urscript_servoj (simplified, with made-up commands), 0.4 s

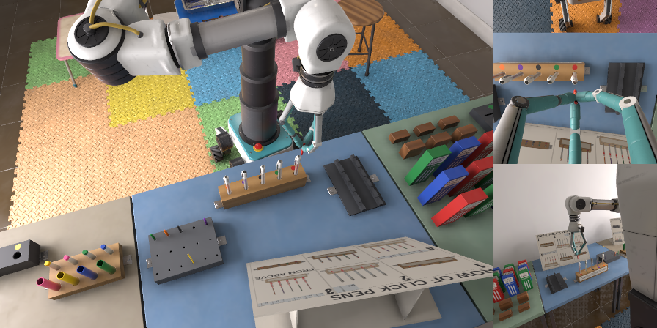R joints 65 43 -75 122 73 -97 24, 486 -124 965, 0 0 -100, 62 79 0, 2, tips 0 -5 199, 6 4 199, -8 5 199. Torso joints 446. Camera 827 -406 1556, -50 20 -84, 43 90 -4
servoj([1.1338, 0.7429, -1.3116, 2.1227, 1.2675, -1.6965, 0.4144])
rq_move(253)
set_thumb([0.000, -0.005, 0.199])
set_index([0.006, 0.004, 0.199])
set_middle([-0.008, 0.005, 0.199])
set_torso([0.446])

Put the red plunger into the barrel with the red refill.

servoj([1.1066, 0.7495, -1.3277, 2.1400, 1.2355, -1.6796, 0.4262])
rq_move(255)
set_thumb([0.000, -0.003, 0.198])
set_index([0.003, 0.002, 0.198])
set_middle([-0.004, 0.003, 0.198])
